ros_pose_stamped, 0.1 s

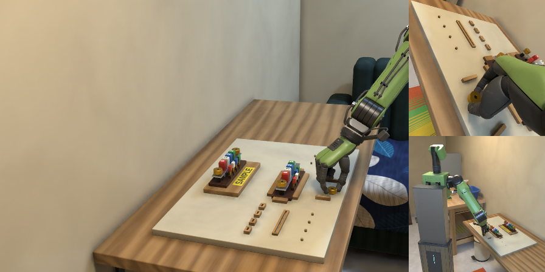R 243 -371 854, 0 0 -100, 97 -25 0, 9, tips 15 29 124, 15 63 125, 6 44 72, -10 40 63. Base. Camera 1160 594 1491, -45 -82 -34, -87 50 -5
pose: {position: {x: 0.2430, y: -0.3706, z: 0.8535}, orientation: {x: -0.790, y: -0.613, z: -0.003, w: 0.000}}
gripper: {position: 0.0093}
thumb: {thumb_x: 0.0150, thumb_y: 0.0291, thumb_z: 0.1238}
index: {index_x: 0.0152, index_y: 0.0633, index_z: 0.1250}
middle: {middle_x: 0.0061, middle_y: 0.0435, middle_z: 0.0716}
ring: {ring_x: -0.0098, ring_y: 0.0403, ring_z: 0.0633}
base: {forward: 0.0000, left: 0.0000, turn_left: 0.000}

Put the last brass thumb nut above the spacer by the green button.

pose: {position: {x: 0.2431, y: -0.3705, z: 0.8536}, orientation: {x: -0.790, y: -0.613, z: -0.002, w: 0.001}}
gripper: {position: 0.0000}
thumb: {thumb_x: 0.0159, thumb_y: 0.0387, thumb_z: 0.1211}
index: {index_x: 0.0174, index_y: 0.0533, index_z: 0.1220}
middle: {middle_x: 0.0061, middle_y: 0.0435, middle_z: 0.0692}
ring: {ring_x: -0.0098, ring_y: 0.0404, ring_z: 0.0609}
base: {forward: 0.0001, left: 0.0000, turn_left: 0.000}
